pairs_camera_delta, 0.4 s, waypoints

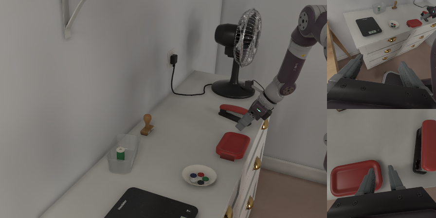R 293 57 1420, -56 64 53, 41 -34 85, 36. L 309 231 693, -46 26 85, 84 -18 51, 94. Camera 733, 4 -89 -45

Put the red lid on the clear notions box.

R: position x=-14 y=+23 z=+3 rotation rx=-0.1 ry=-0.7 rz=-0.4 | L: position x=+0 y=+0 z=+0 rotation rx=+0.0 ry=+0.0 rz=-0.1
